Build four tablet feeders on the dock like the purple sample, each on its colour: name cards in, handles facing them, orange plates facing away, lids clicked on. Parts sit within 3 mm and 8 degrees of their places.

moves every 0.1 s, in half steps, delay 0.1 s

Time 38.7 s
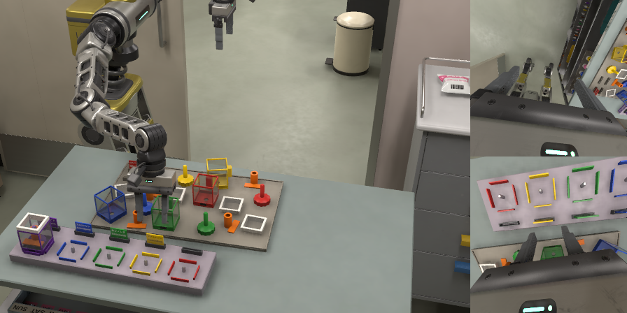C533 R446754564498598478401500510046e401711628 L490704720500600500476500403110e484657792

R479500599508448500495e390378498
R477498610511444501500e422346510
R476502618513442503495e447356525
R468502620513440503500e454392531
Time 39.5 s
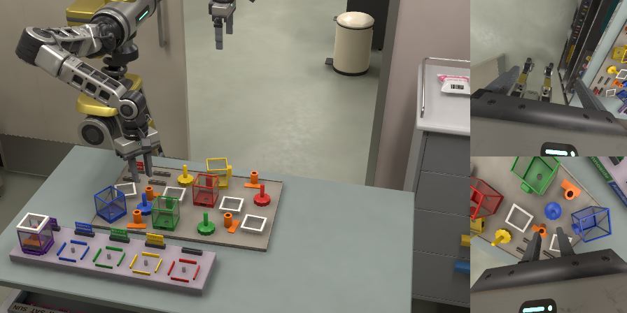C533 R435754610506600492426499433026e371670635 L490704720500600500476500403110e484657792

R469500618508438506495
R469500610506442507500
R474502596505448505500
R479512576503458505500
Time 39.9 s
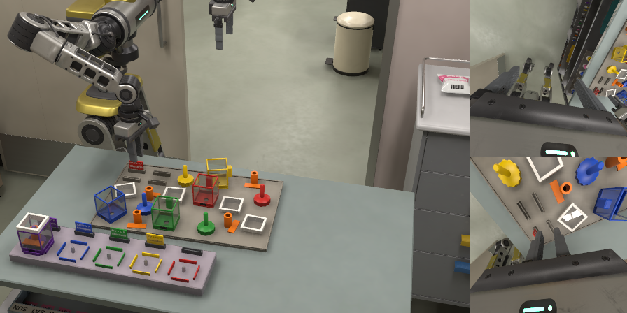C533 R428755634502600498461499408021e366662640 L490704720500600500476500403110e484657792

R486524556503470503500
R492532533502482501500
R497530513501494502497
R499520502
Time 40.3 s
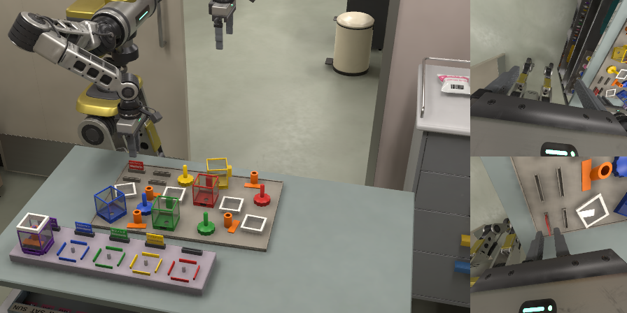C533 R425760645500600500480500402021e366662640 L490704720500600500476500403110e484657792

R500510500500500500500
hold
hold
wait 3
R500506500
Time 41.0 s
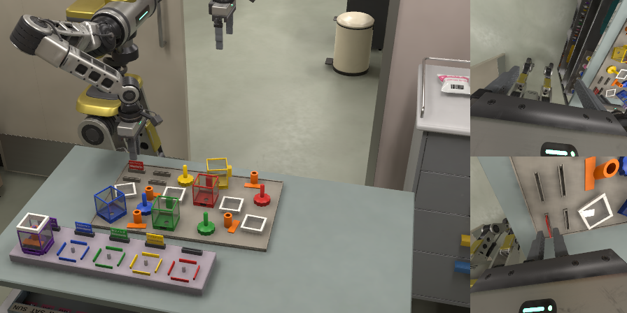C533 R425762645500600500480500402018e368664639 L490704720500600500476500403110e484657792

R500516500
R500528500
R502534499
R500530500
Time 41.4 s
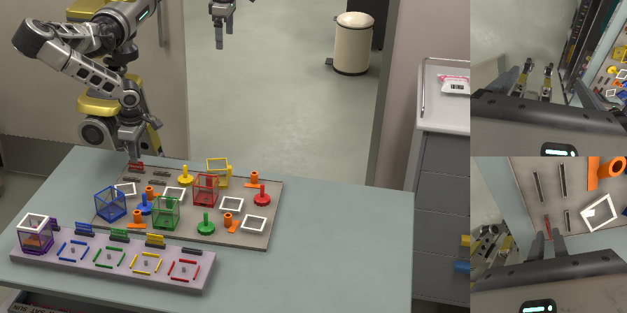C533 R425766645500600500480500402018e369666637 L490704720500600500476500403110e484657792

R500520500
R500510500
R500504500
hold
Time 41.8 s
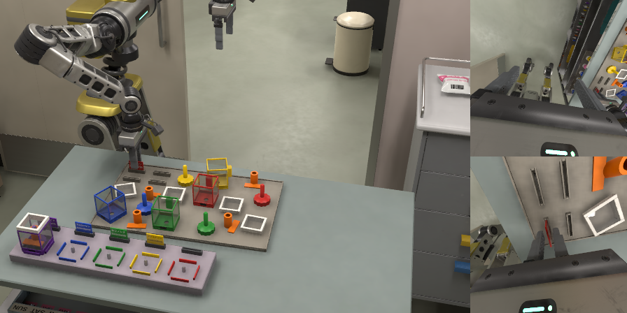C533 R425770645500600500480500402018e371669635 L490704720500600500476500403110e484657792

hold
R500500500500500500482
hold
hold
hold
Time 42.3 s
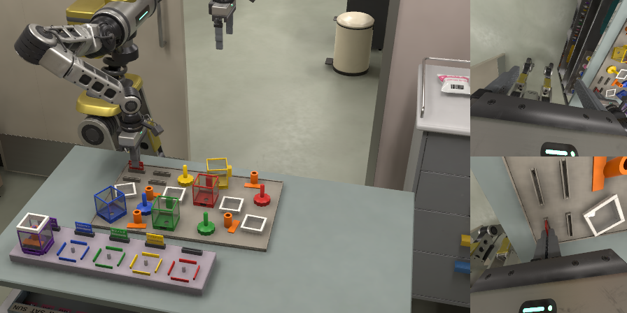C533 R425770645500600500480500402002e371669635 L490704720500600500476500403110e484657792

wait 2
R500484500500500500505
R499468498
R500446494
R498430486
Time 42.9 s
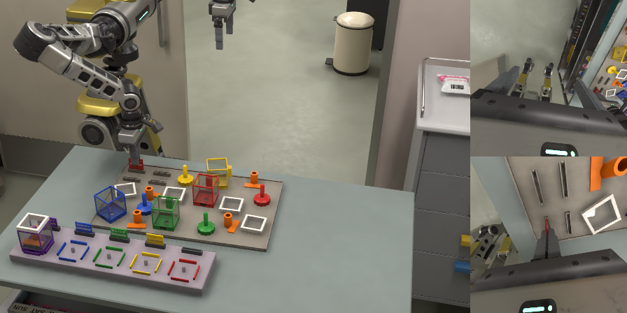C533 R425766644500600500480500402002e369666637 L490704720500600500476500403110e484657792

R498422468
R496426447
R496446422
R495466404500502500500
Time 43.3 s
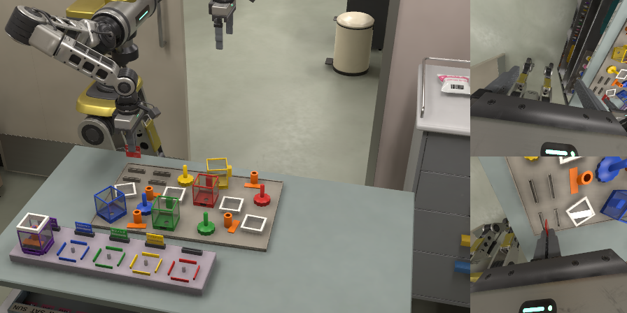C533 R425751638500600500480500402002e363659644 L490704720500600500476500403110e484657792

R493486390e498524486
R492496384
R492502384
R492502384498502501500
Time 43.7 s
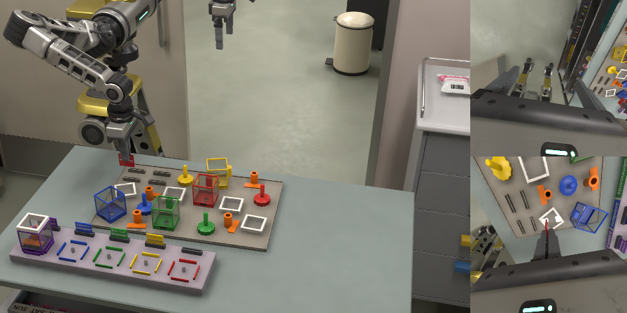C533 R423746616500600501479501402002e363663642 L490704720500600500476500403110e484657792

R494502384
R493502382498502501500
R493502382
R494502384
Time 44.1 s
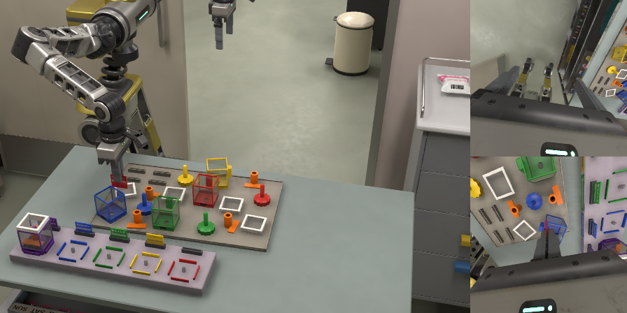C533 R422746591500600501477501403002e369672635 L490704720500600500476500403110e484657792

R495502398
R494504415
R493510436498502501500
R494518454e555584487
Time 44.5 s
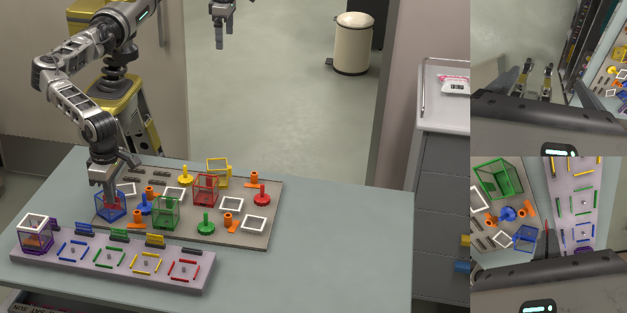C533 R421746569501600501478501403002e379689628 L490704720500600500476500403110e484657792

R499516473499502502500
hold
hold
hold
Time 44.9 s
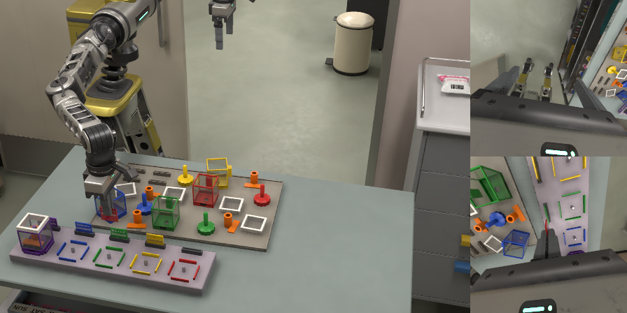C533 R420749563500600501476501403002e387701627 L490704720500600500476500403110e484657792

hold
B506500500
B517500500
B532500500
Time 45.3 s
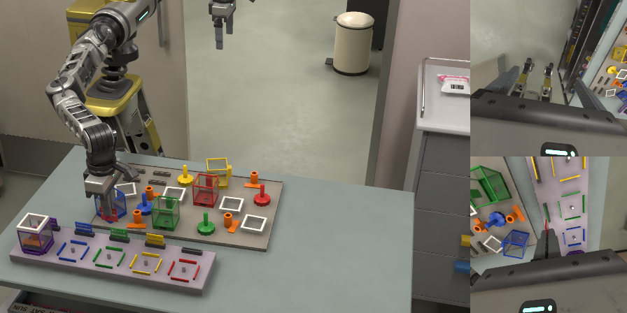C533 R420749563500600500476500403002e388701626 L490704720500600500476500403110e484657792

B545500501
B554500501
B560500501
B562500501
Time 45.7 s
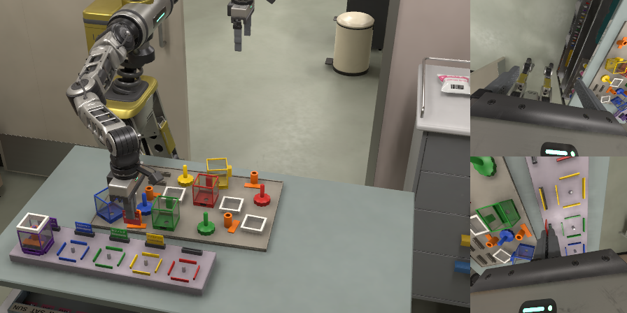C533 R438749559500600500476500403002e405701622 L507704716500600500476500403110e501657788

B560500501
B553500500
B544500500
B532500500
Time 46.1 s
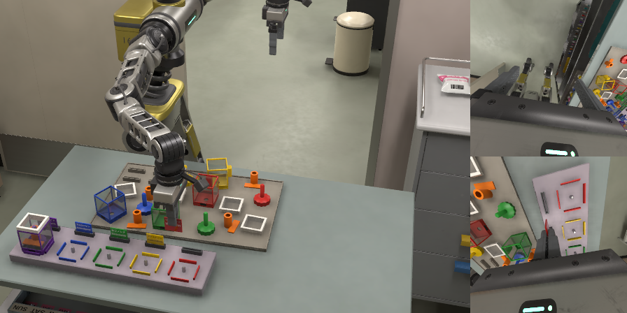C533 R463749553500600500476500403002e429701616 L533705710500600500476500403110e525657782

B518500501
hold
hold
hold
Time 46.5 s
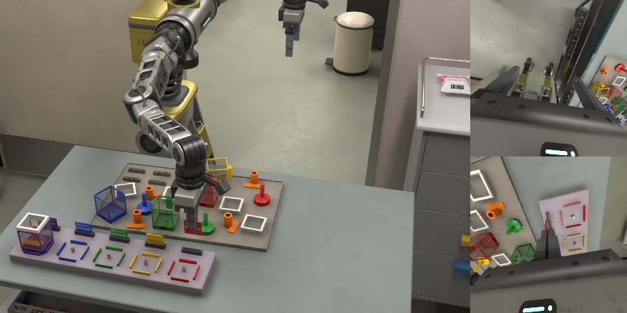C533 R473749550500600500477500403002e439701614 L542705708500600500476500403110e535657780

hold
hold
hold
hold
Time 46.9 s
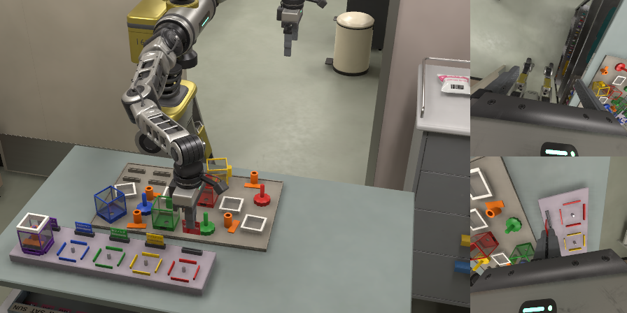C533 R472749551500600500477500403002e438701614 L541704708500600500476500403110e534657780

R498512501
R498526499500502500500
R498534499
R498534501
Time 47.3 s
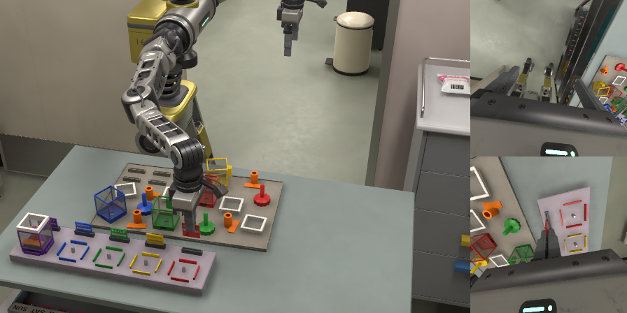C533 R471752550500600500476500403002e438701614 L541704708500600500476500403110e534657780

R500526500
R500518500
R500510500
hold
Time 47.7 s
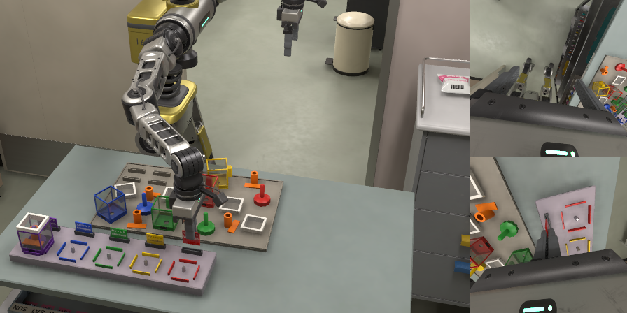C533 R471757551500600500476500403002e438702614 L541704708500600500476500403110e534657780

hold
R500504500
R500510500
R500518500
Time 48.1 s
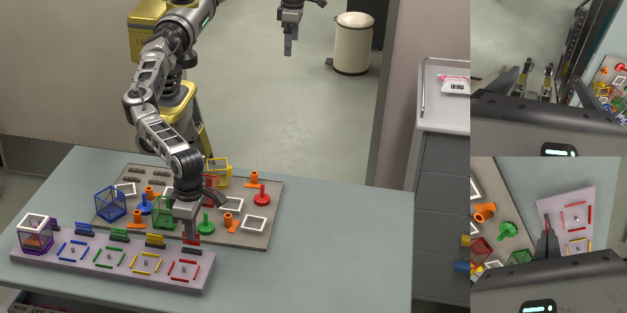C533 R471758550500600500476500403002e438702614 L541704708500600500476500403110e534657780

R500522500
R498524501
R500522500
R500518500
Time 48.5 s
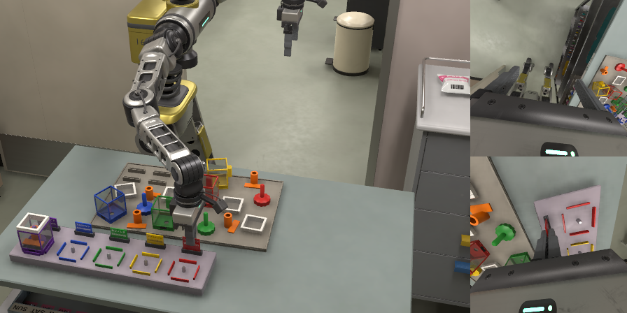C533 R471763551500600500476500403002e438704614 L541704708500600500476500403110e534657780

R500514500
hold
hold
hold
R500504500500500500513
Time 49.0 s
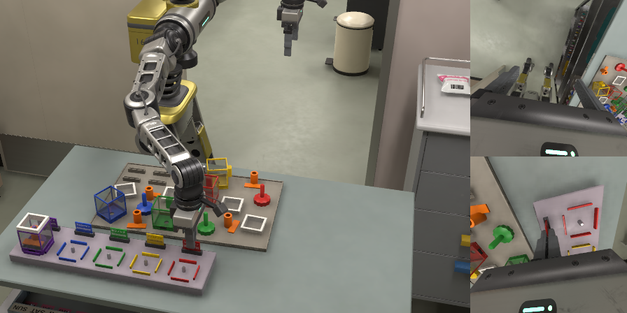C533 R471764551500600500476500403002e438705614 L541704708500600500476500403110e534657780

hold
hold
hold
hold
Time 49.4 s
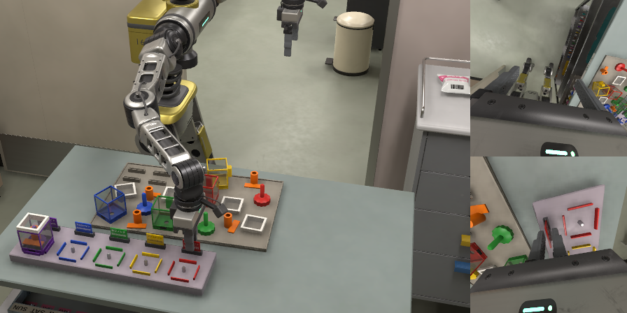C533 R471765551500600500476500403015e438705614 L541704708500600500476500403110e534657780

hold
hold
hold
hold
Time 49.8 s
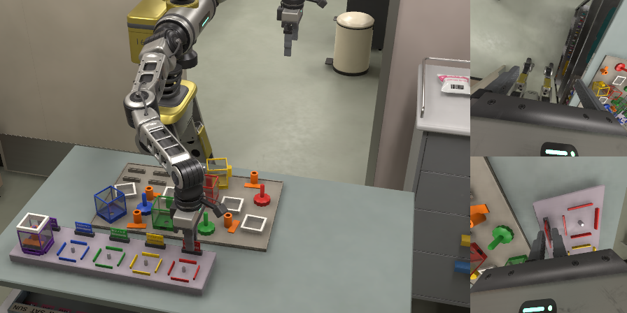C533 R471765551500600500476500403015e438705614 L541704708500600500476500403110e534657780

hold
hold
hold
hold
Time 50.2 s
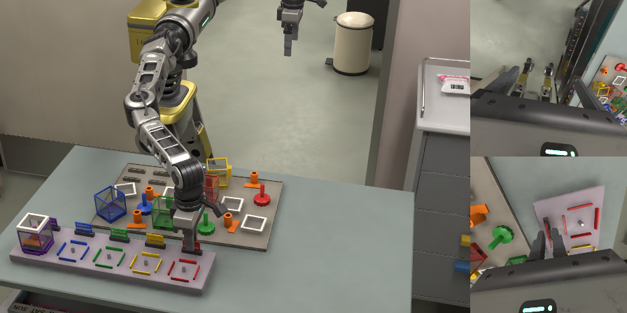C533 R471765551500600500476500403015e438705614 L541704708500600500476500403110e534657780

hold
R500486500
R500468500
R500448500
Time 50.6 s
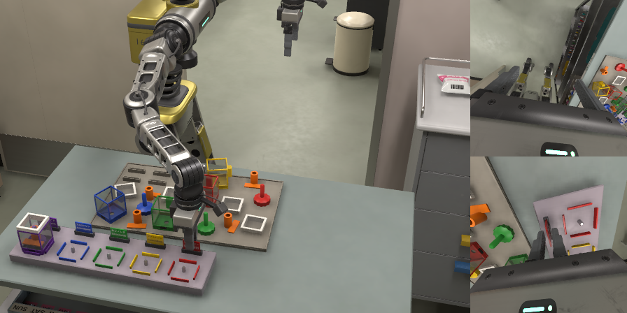C533 R471763551500600500476500403015e438704614 L541704708500600500476500403110e534657780

R496436501
R486440508500504500500
R472454520501506502515
R459474534501508504500
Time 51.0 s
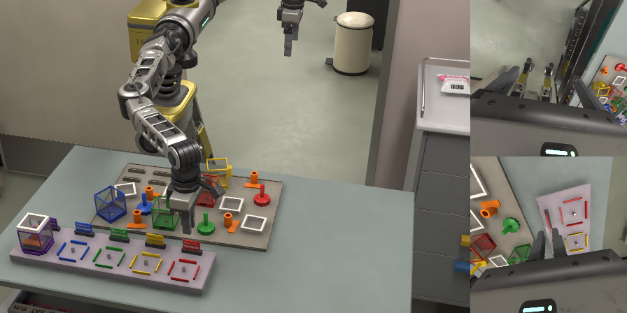C533 R469751552500600500474500403015e435699614 L541704708500600500476500403110e534657780

R449488543501512504500
R435496551503518505514
R416500564504522507500
R400500576504524507515
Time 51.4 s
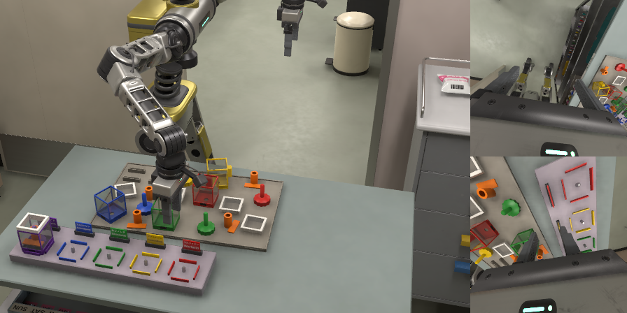C533 R457749561496600501465499406044e425677619 L541704708500600500476500403110e534657780

R392500583504526507500
R392500585506526509515
R394500584506526509500
R399498579506526509500
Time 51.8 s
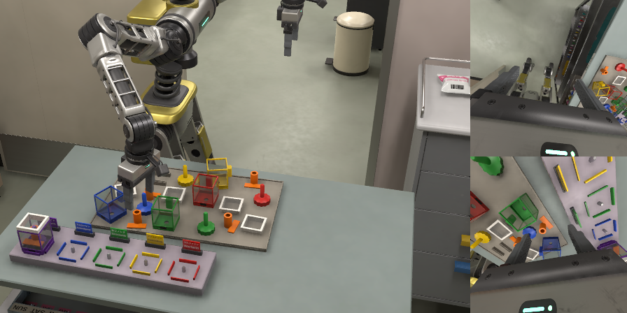C533 R435749579491599505448500415074e414660631 L541704708500600500476500403110e534657780

R411498569506522507500
R428500556505518505500e472480541
R447502541505512505500
R465504526503508503500
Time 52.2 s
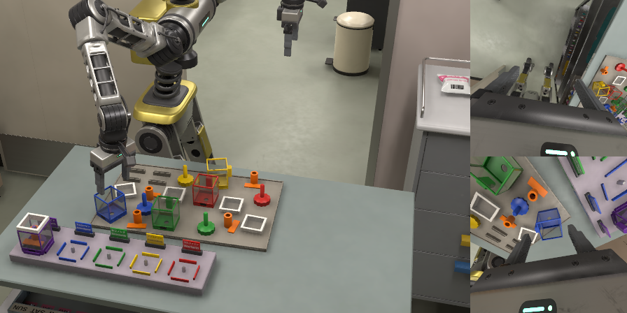C533 R417749592488599510435500424074e406652641 L541704708500600500476500403110e534657780

R485508512
R497512503
hold
hold
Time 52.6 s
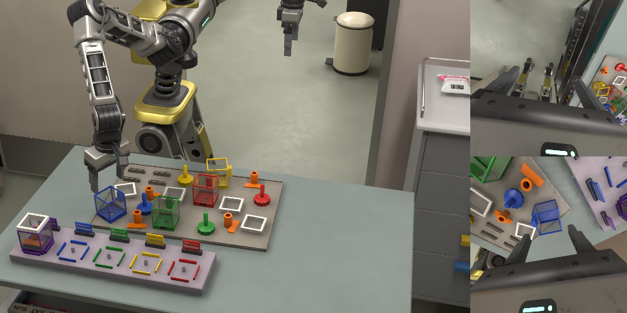C533 R414750595487599511433500426074e405652643 L541704708500600500476500403110e534657780

hold
R502510499
R501520498500498500500
R499532498
R500538500
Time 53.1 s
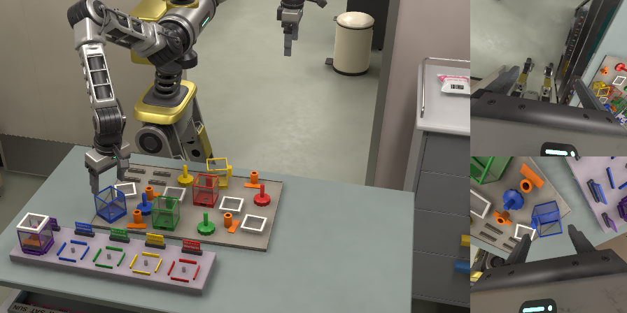C533 R414753595487599511433500425074e405653642 L541704708500600500476500403110e534657780

R500536500
R500524500
R500512500
R500504500
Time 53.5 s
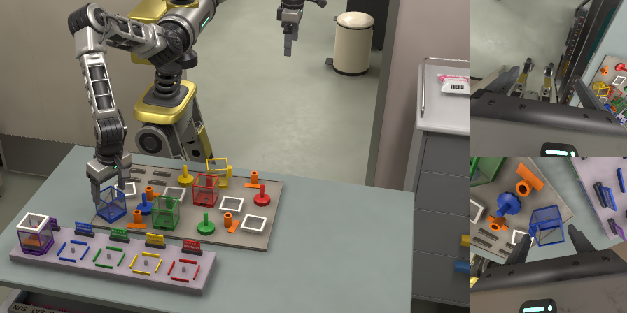C533 R414760595487599511434500425074e406656639 L541704708500600500476500403110e534657780

hold
R500500500500500500479
hold
hold
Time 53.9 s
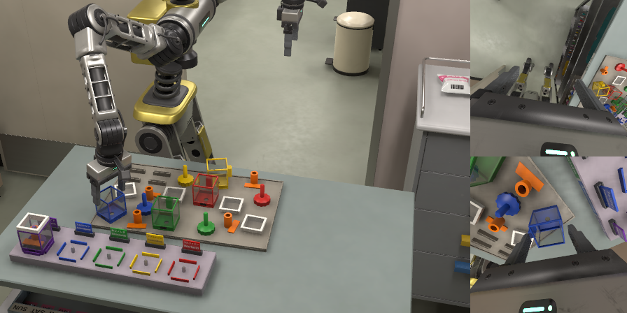C533 R414760595487599511434500425063e406656638 L541704708500600500476500403110e534657780

hold
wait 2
R500486500
R499468498
R497444495500498500500
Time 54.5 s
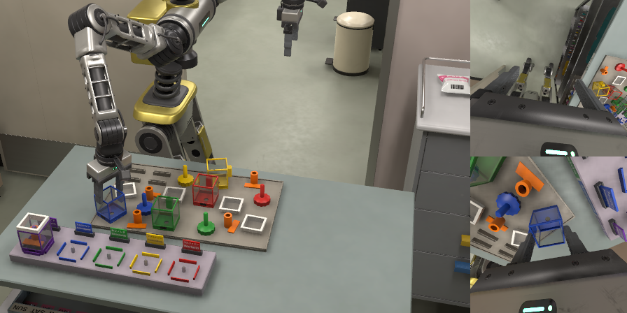C533 R414758595487599511434500425058e406655640 L541704708500600500476500403110e534657780

R494428487500496500500
R487424468500490500500
R480430447500484500500
R472450425500476500500
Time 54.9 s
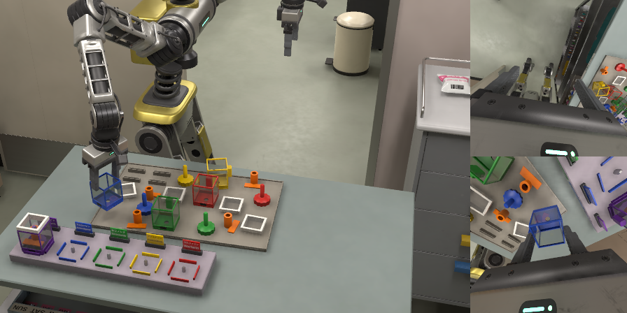C533 R413745591487599511437500423058e405651643 L541704708500600500476500403110e534657780

R465472406500470500500
R459488393500466500500
R458498391500464500500
R461504401498466501500
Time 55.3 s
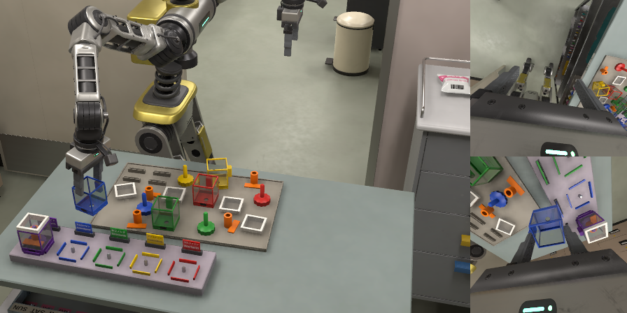C533 R406738573485599508454501411058e406660636 L541704708500600500476500403110e534657780

R467510414498472501500
R474522434499480502500
R482534457499486502500
R490534478
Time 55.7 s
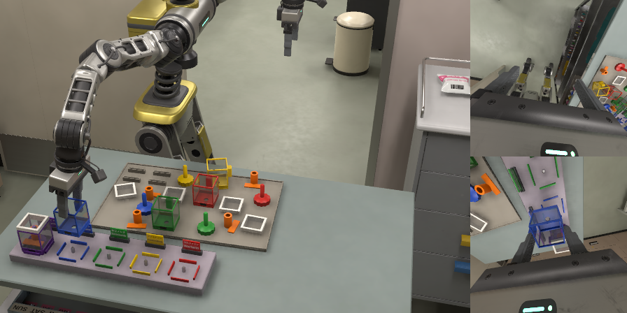C533 R398741553484599505474501404058e416680621 L541704708500600500476500403110e534657780

R496526493
R499514498
R500504500500498500500
hold
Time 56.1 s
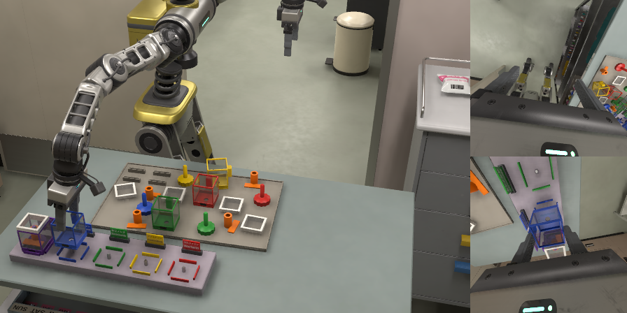C533 R398746552484599504476500403058e417683620 L541704708500600500476500403110e534657780

R500498500500500500500
hold
hold
R500506500
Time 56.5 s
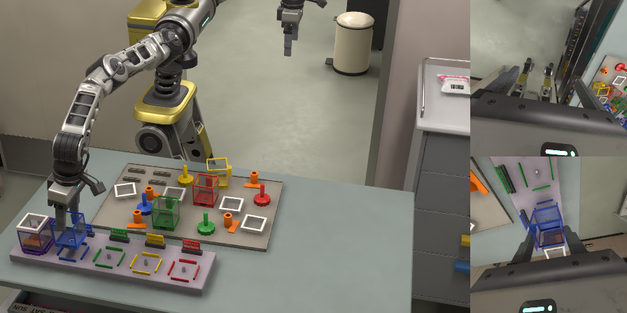C533 R398746552484599504476500403058e417683620 L541704708500600500476500403110e534657780

R498512501
R500522500
R500528500
R500530500
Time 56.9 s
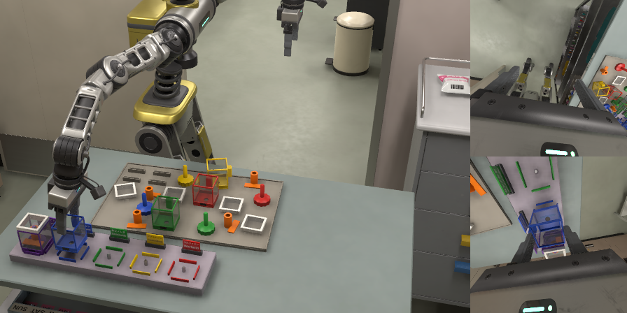C533 R398749552484599504476500403058e417684620 L541704708500600500476500403110e534657780

R500528500
R500522500
R500516500
R500508500
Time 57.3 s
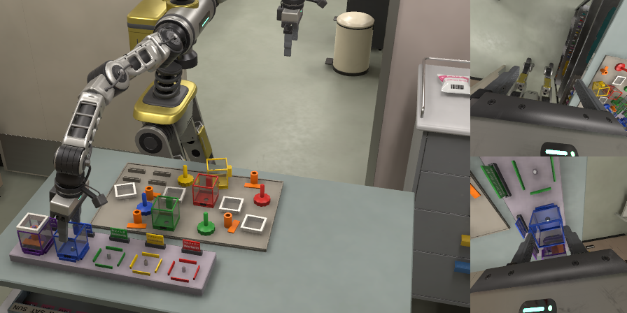C533 R398755552484599504476500403058e418687619 L541704708500600500476500403110e534657780

hold
hold
R500502500500502500511
hold
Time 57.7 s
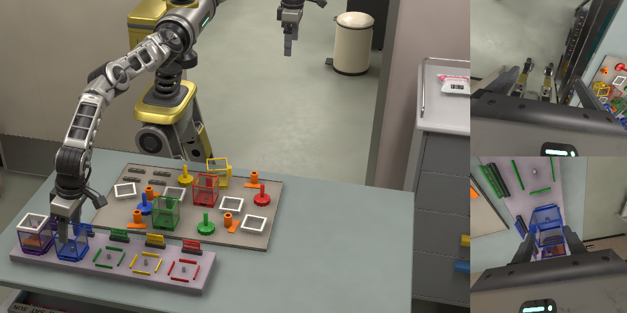C533 R397755552483599504476500403058e418687619 L541704708500600500476500403110e534657780

hold
hold
hold
hold
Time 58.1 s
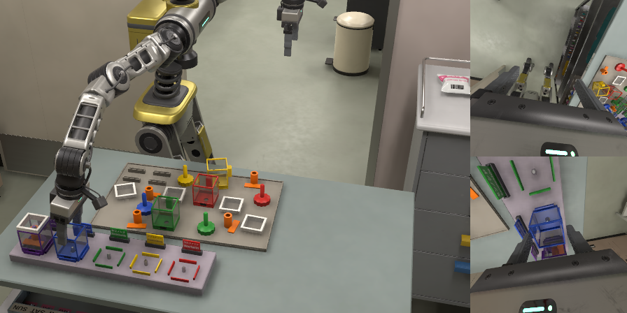C533 R397755552483599504475500403069e418687619 L541704708500600500476500403110e534657780

R500488500
R500476500
R500470500
R502476501
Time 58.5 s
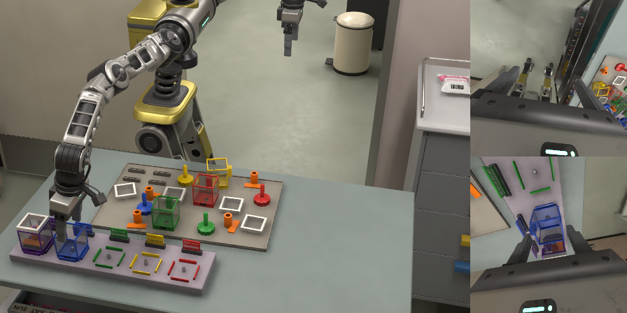C533 R397752552483599504475500403069e418686619 L541704708500600500476500403110e534657780

R513486509499510498500
R530496519498524494500
R552500534498542492500
R572500545495558491503
